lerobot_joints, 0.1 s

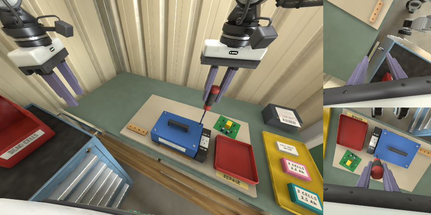R joints 130 25 -114 91 -55 86 61, 456 -117 261, 0 0 -100, 9 100 0, 29. L joints 108 67 -81 106 -76 112 -28, 400 350 257, 1 -1 -100, -94 -34 0, 54. Torso joints 376. Base. Head 8 45. Camera 150 11 498, 70 10 -71, 14 -99 0
{"right_j1.pos": 130.0, "right_j2.pos": 25.3, "right_j3.pos": -114.2, "right_j4.pos": 90.8, "right_j5.pos": -54.7, "right_j6.pos": 85.9, "right_j7.pos": 61.5, "right_grip.pos": 22, "left_j1.pos": 107.8, "left_j2.pos": 67.4, "left_j3.pos": -80.9, "left_j4.pos": 105.6, "left_j5.pos": -75.7, "left_j6.pos": 112.0, "left_j7.pos": -28.3, "left_grip.pos": 42, "t1.pos": 376.2, "forward.pos": 0.0, "left.pos": 0.0, "turn_left.pos": 0.0, "pan.pos": 7.9, "tilt.pos": 45.1}

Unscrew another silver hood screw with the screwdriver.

{"right_j1.pos": 126.2, "right_j2.pos": 26.6, "right_j3.pos": -109.5, "right_j4.pos": 90.7, "right_j5.pos": -58.1, "right_j6.pos": 88.8, "right_j7.pos": 33.7, "right_grip.pos": 0, "left_j1.pos": 107.9, "left_j2.pos": 67.2, "left_j3.pos": -80.8, "left_j4.pos": 105.4, "left_j5.pos": -75.6, "left_j6.pos": 112.2, "left_j7.pos": -28.3, "left_grip.pos": 42, "t1.pos": 375.6, "forward.pos": 0.1, "left.pos": 0.0, "turn_left.pos": 0.0, "pan.pos": 7.9, "tilt.pos": 45.1}
